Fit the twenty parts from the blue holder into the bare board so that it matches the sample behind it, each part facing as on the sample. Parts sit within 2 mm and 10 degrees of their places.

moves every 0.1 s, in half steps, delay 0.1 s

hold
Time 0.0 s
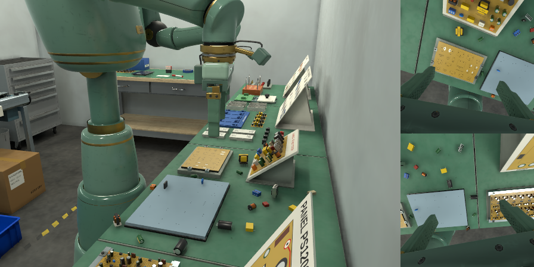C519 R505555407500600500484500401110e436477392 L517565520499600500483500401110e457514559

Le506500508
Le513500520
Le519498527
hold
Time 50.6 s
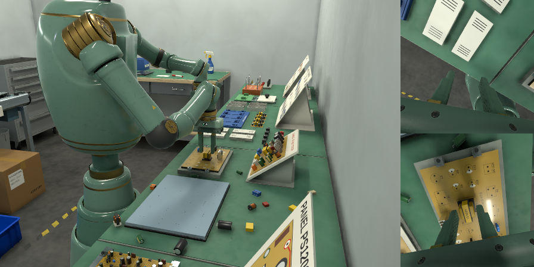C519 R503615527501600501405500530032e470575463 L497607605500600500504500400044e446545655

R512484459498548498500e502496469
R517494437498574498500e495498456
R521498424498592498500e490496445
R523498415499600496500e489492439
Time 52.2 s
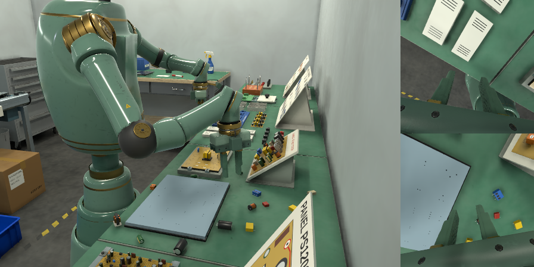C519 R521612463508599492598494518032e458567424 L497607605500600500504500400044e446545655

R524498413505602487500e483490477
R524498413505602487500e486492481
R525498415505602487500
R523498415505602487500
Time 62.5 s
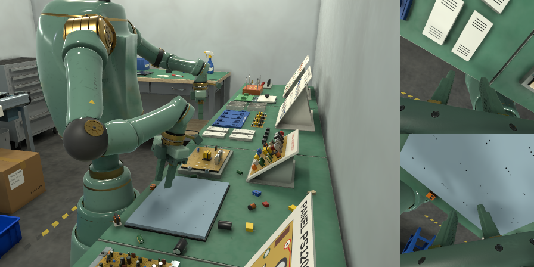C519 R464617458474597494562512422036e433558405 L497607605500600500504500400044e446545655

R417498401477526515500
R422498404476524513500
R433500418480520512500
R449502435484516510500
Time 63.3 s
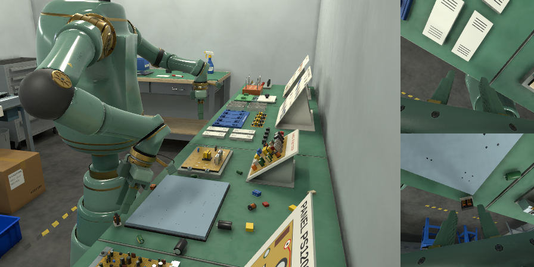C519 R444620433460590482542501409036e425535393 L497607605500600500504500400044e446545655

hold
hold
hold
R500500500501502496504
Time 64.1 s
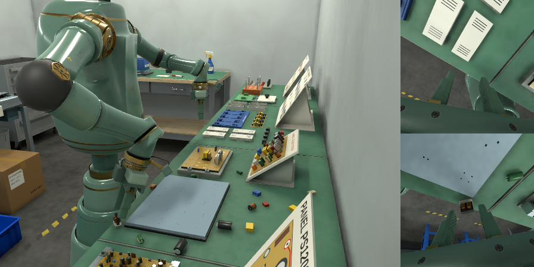C519 R443622432470594486542500409040e426527392 L497607605500600500504500400044e446545655

R496504499510500481500
R496506499507500484500
R496508501
R496510501
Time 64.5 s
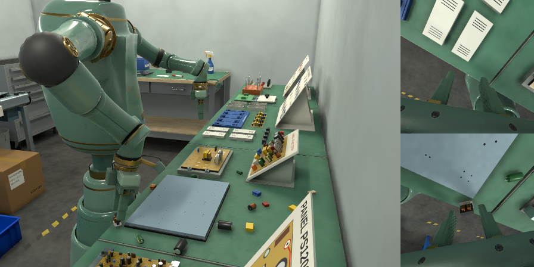C519 R442623432480598490542500409040e430519391 L497607605500600500504500400044e446545655

R498510498
R498510498
R498510498
R498510498
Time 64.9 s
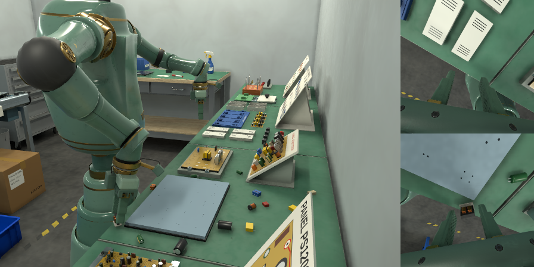C519 R442626432480598490542500409040e428521391 L497607605500600500504500400044e446545655

R498510498
R498508500502500500500
hold
hold
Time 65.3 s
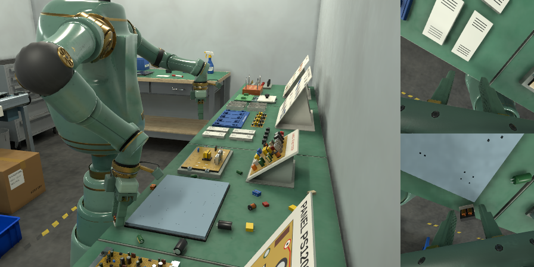C519 R441627432480598491542500409040e427523391 L497607605500600500504500400044e446545655

hold
R500500500500500500476
hold
hold
hold
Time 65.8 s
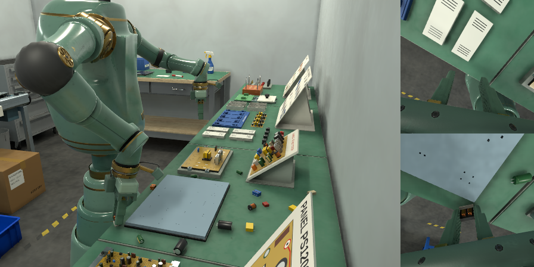C519 R441627432480598491542501409023e427523391 L497607605500600500504500400044e446545655

hold
R500500500500500500504
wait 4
R500490500
R501480504
R509468521500504500500
R521460542500508500500
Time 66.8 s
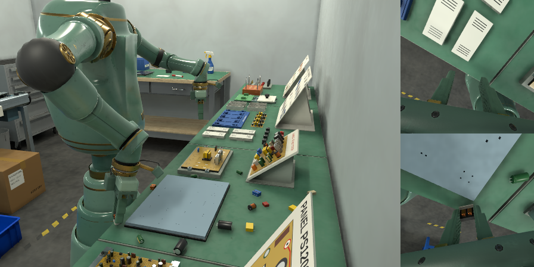C519 R442625432480598491542500409023e429520391 L497607605500600500504500400044e446545655

R535458570500512500500
R548464592500518500500
R556468607500520498500
R561470614500518498500
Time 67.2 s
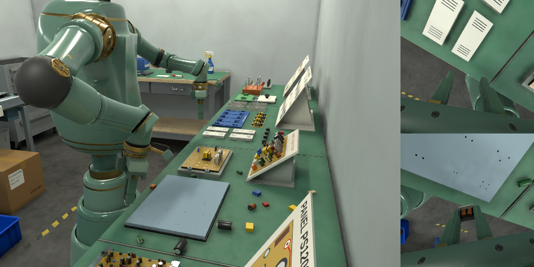C519 R450617448479598494531501405023e424542396 L497607605500600500504500400044e446545655

R564472617500518498500
R564474617500520500500
R562478618502520500500
R562482616502520500500e611550589
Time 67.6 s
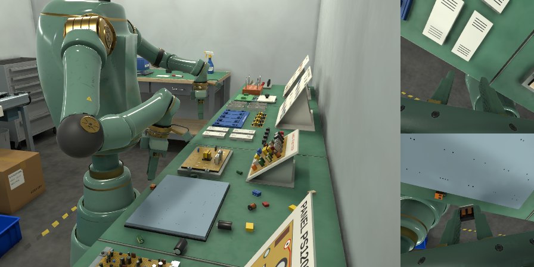C519 R463611472479598496519500402023e443564412 L497607605500600500504500400044e446545655

R562488616502522498500e604538594
R561492614502522498500e592526597
R562498616502520500500e585516598
R562502616502520500500e576504598
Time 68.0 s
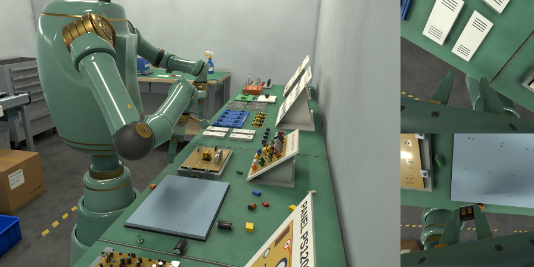C519 R476608496479598499504500400023e464569433 L497607605500600500504501400044e446545655

R561508614502522500500e560506600
R561512614502522500500e541510606
R561518614504522499500e526514611
R562522616504522499500e515510617
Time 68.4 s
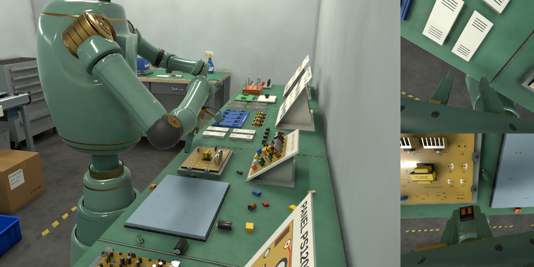C519 R488610520478598501490499400023e475570455 L497607605500600500504500400044e446545655

R561524614504522499500e507506619
R558526610502520500500e503496618
R549524594502518498500e501490602
R538522572503514497500e498486578
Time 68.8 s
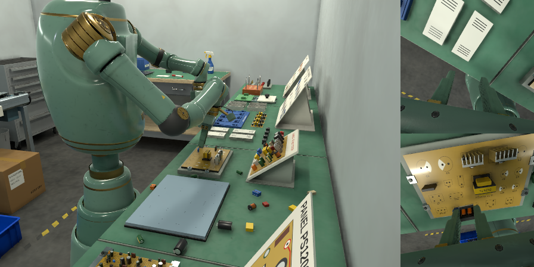C519 R500615544477597504476499403023e477569480 L497607605500600500504500400044e446545655

R525518542503508497500
R512516518
R503514503
R500510500502502500500
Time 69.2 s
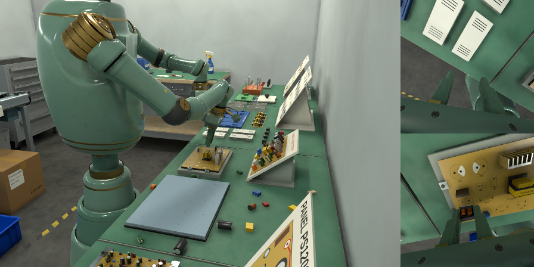C519 R505618552478597506472500404023e477567487 L497607605500600500504500400044e446545655

hold
hold
hold
hold
R500502498
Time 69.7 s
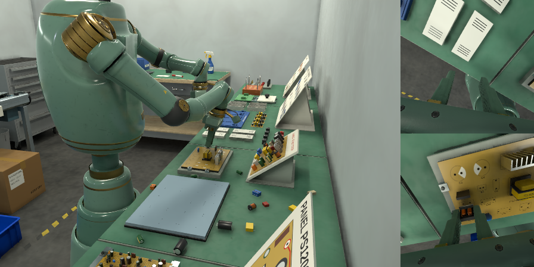C519 R505619552479597507471501404023e476568487 L497607605500600500504500400044e446545655

R500504498
R500506498
R500504500
R500504500
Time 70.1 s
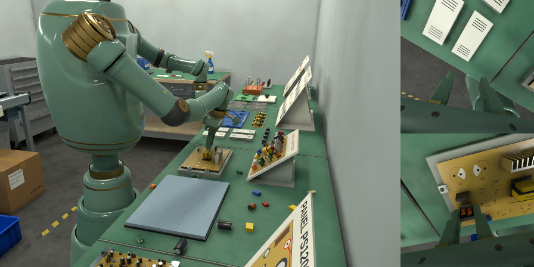C519 R505620551478597507471501404023e476568487 L497607605500600500504500400044e446545655

R498504500
R498506500
R500506500
R500504500
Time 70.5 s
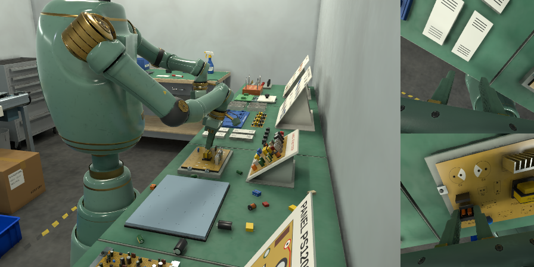C519 R505622551478597507471501404023e476568487 L497607605500600500504500400044e446545655

R500500500
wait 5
R500500500500500500514
R500500500500500498509
hold
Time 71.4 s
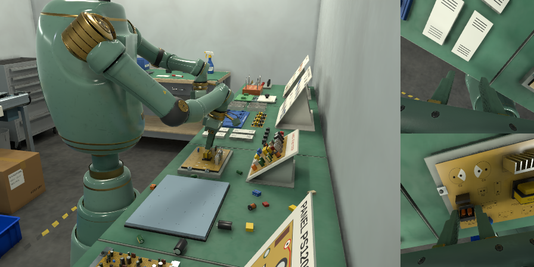C519 R505622551479597507471500404032e476568487 L497607605500600500504500400044e446545655

hold
hold
R500494500
R500486500
R502470498
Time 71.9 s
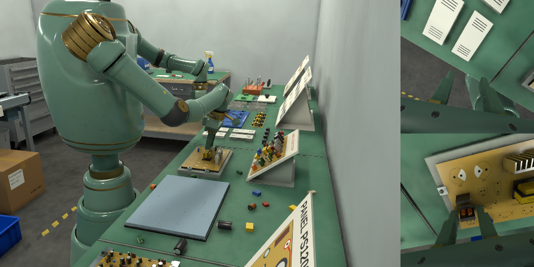C519 R505621551479598507471501404032e476568487 L497607605500600500504500400044e446545655

R502450498
R505444485502496500500
R509454467502492498500
R515472437501484496500
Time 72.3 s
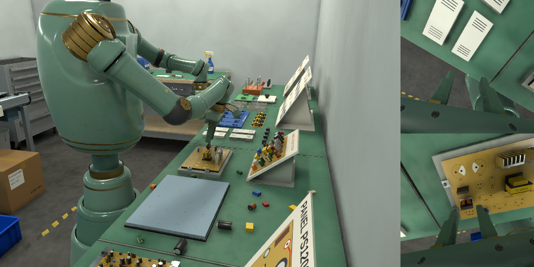C519 R506612549480598507473502404032e479566482 L497607605500600500504500400044e446545655

R521488408501476496500
R527498388503472493500e497512411
R529500377502470491500e488512406
R527500376502468491500e484508407
